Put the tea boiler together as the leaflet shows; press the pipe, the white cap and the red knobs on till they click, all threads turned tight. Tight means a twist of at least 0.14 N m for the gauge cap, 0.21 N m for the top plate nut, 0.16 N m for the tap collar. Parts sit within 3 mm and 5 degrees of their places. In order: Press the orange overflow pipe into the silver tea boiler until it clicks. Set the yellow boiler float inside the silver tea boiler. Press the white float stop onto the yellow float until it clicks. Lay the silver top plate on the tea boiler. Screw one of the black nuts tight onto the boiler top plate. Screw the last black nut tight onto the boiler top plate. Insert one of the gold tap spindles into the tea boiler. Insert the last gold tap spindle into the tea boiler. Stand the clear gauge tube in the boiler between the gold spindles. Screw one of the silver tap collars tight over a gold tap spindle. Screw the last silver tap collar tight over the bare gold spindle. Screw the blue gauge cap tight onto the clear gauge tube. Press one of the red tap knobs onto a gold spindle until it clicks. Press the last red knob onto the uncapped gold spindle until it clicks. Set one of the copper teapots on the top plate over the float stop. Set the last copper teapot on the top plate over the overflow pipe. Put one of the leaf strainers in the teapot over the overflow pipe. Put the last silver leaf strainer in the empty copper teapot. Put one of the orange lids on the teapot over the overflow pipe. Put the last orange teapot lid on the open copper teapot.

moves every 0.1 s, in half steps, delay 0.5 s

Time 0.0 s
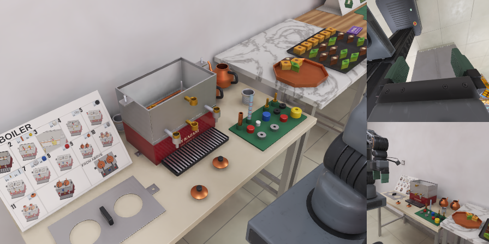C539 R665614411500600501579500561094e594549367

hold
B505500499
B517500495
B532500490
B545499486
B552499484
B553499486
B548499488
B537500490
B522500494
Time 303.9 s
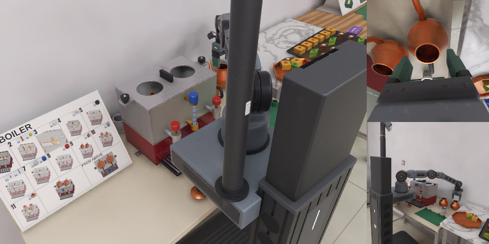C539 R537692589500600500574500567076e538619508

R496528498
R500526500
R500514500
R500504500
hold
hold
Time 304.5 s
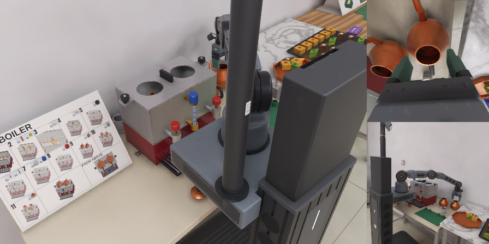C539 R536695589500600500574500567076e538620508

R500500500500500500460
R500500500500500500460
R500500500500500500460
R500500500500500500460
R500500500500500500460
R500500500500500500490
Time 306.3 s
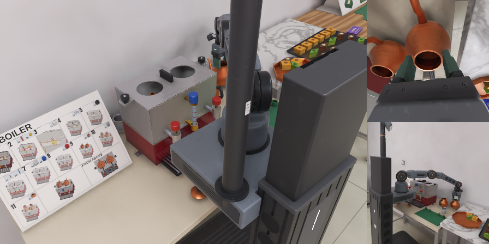C539 R536692589500600500574500567060e537618508

R464390439
R460394434
R459396431
R459396431
R458398429500500500500
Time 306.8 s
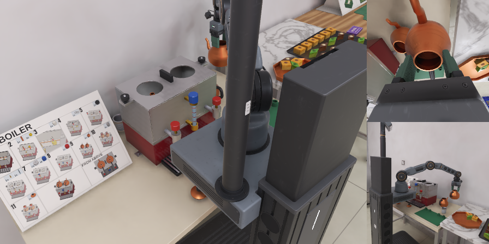C539 R533662583500600500574500567060e536592500

R453408422
R447422412
R440444402
R437468395
R434496392
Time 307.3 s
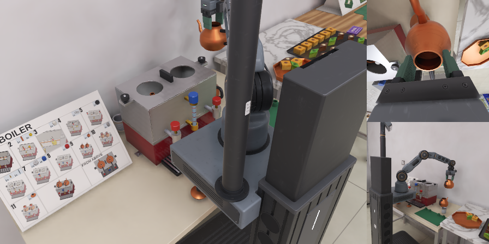C539 R522633565500600500574500568060e532568482

R434516392
R436526393
R441532400
R454542424
R469548450
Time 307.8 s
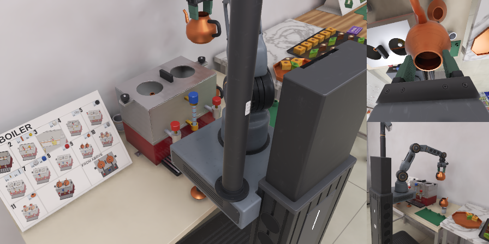C539 R508615540500600501574500567060e530554458

R483542476
R495528493
R500516500
R500508500
hold
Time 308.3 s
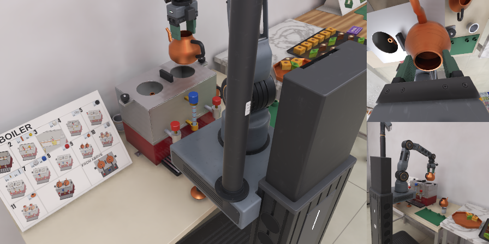C539 R492623513500600501574500567060e532549441

hold
hold
R501500503
R500504504
R501508503
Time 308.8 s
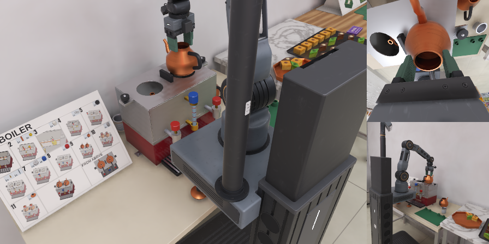C539 R490630510500600500574500567060e531549442

R500510500
R500514500
R500516500
R500514500
R500510500
hold
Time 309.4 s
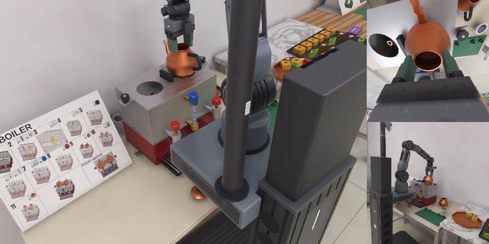C539 R490632510500600500574500567060e530550442

hold
R501502498500500500516
hold
hold
R500502500
